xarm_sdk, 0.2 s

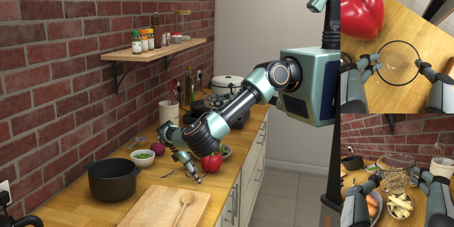R 697 110 1129, 31 94 -14, 95 -32 0, 57, tips 0 -38 146, 12 37 147, -12 35 147. L 336 387 931, -12 -48 -87, -97 23 0, 76, tips 0 50 145, 12 -46 145, -12 -42 144. Camera -860 1005 1615, 88 -37 -29, -40 -92 -2
right.set_servo_cartesian([696.5, 109.9, 1128.7, -179.9, -81.9, 71.4])
right.set_gripper_position(382)
right.move_thumb(0.0, -38.0, 145.6)
right.move_index(11.5, 36.7, 146.6)
right.move_middle(-11.5, 35.0, 146.7)
left.set_servo_cartesian([335.9, 387.4, 931.2, 179.9, -29.5, -103.5])
left.set_gripper_position(512)
left.move_thumb(0.0, 49.5, 145.4)
left.move_index(11.5, -45.6, 145.1)
left.move_middle(-11.5, -41.6, 144.3)

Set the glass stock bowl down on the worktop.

right.set_servo_cartesian([696.7, 110.0, 1128.6, -179.8, -81.9, 71.3])
right.set_gripper_position(282)
right.move_thumb(0.0, -23.8, 143.5)
right.move_index(11.5, 25.0, 144.8)
right.move_middle(-11.5, 23.3, 144.7)
left.set_servo_cartesian([335.8, 387.0, 931.2, 179.9, -29.5, -103.5])
left.set_gripper_position(406)
left.move_thumb(0.0, 33.6, 145.2)
left.move_index(11.5, -30.9, 143.7)
left.move_middle(-11.5, -29.1, 142.7)
